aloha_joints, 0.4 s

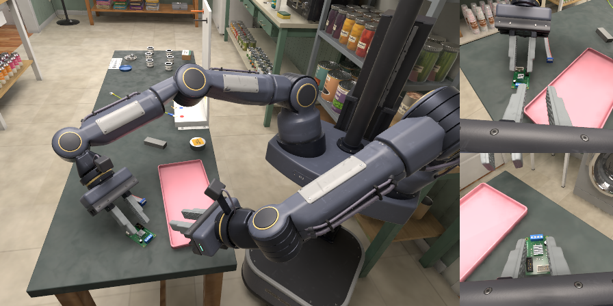R joints 30 69 29 29 1 95 71, 628 -295 40, -3 76 -64, 100 4 1, 26. L joints -22 65 -2 62 54 49 77, 591 -192 100, 4 -86 -51, -100 -4 -1, 26. Torso joints 453. Camera 854 73 584, -66 -41 -63, -57 82 7
[-0.385, 1.127, -0.039, 1.082, 0.939, 0.850, 1.344, 0.24, 0.522, 1.209, 0.499, 0.504, 0.022, 1.662, 1.242, 0.24, 0.453]

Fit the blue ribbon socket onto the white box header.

[-0.446, 1.285, -0.099, 0.839, 0.886, 0.890, 1.495, 0.24, 0.590, 1.091, 0.513, 0.592, -0.076, 1.697, 1.199, 0.29, 0.453]
